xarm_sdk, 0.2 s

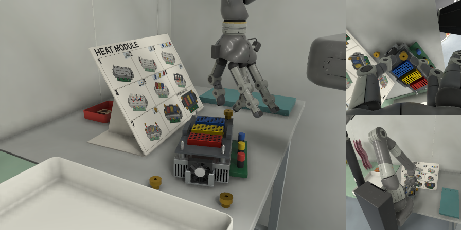R 377 83 120, 0 0 -100, -99 17 0, 36, tips 0 -31 176, 30 123 159, 0 29 178, -30 124 157. Base. Camera -67 699 361, 69 -64 -35, -68 -73 0
arm.set_servo_cartesian([377.2, 83.3, 120.3, -179.8, 0.1, -99.6])
arm.set_gripper_position(203)
arm.move_thumb(0.0, -30.8, 175.8)
arm.move_index(30.3, 122.6, 158.9)
arm.move_middle(0.0, 28.9, 178.4)
arm.move_ring(-30.3, 124.4, 157.3)
base.move(0.0, 0.0, 0.0)

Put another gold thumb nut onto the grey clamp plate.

arm.set_servo_cartesian([399.3, 86.0, 142.2, -180.0, 0.0, -82.8])
arm.set_gripper_position(204)
arm.move_thumb(0.0, -30.7, 175.7)
arm.move_index(30.3, 125.4, 156.2)
arm.move_middle(0.0, 28.9, 178.3)
arm.move_ring(-30.3, 124.0, 157.7)
base.move(0.0, 0.2, 0.0)
